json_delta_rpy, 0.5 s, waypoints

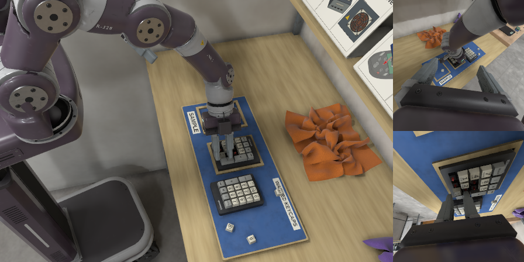R 435 -307 905, -14 -44 -89, 96 -29 0, 26. L 369 -110 1161, 41 -74 -53, -87 -49 1, 94. Base. Camera 126 -725 1678, 29 54 -79, 88 -47 0

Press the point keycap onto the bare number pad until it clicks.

{"right": {"position": {"x": -0.2, "y": -1.0, "z": 6.9}, "rotation": {"roll": -0.2, "pitch": -0.4, "yaw": 0.0}, "grip": 0.00}, "left": {"position": {"x": 0.2, "y": 0.0, "z": 0.0}}, "base": {"forward": -0.1, "left": 0.0, "turn_left": 0.0}}
